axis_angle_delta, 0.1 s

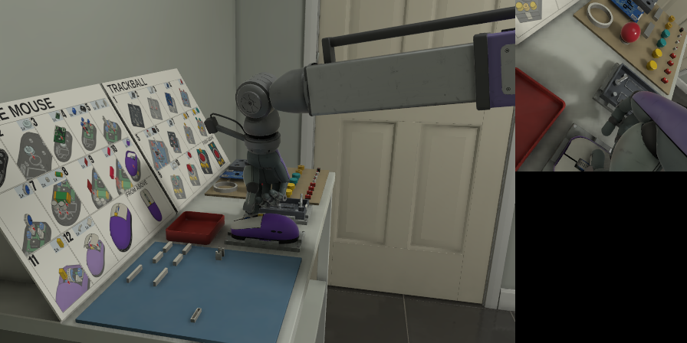R 755 11 33, -10 41 -91, 22 -88 -42, 6, tips 18 30 104, 18 66 105, 7 36 87, -9 31 78, -18 32 70. Base. Camera 338 726 371, 48 -83 -29, -87 -50 1

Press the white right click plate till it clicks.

position: 0.1 -0.1 -0.3; rotation: -0.49 -0.87 -0.08 0.1; gripper: 0.6; thumb: 0.0 0.0 0.0; index: 0.0 0.0 0.1; middle: 0.0 0.0 0.0; ring: 0.0 0.0 -0.1; little: 0.1 0.0 0.0
base: 0.0 0.0 0.0
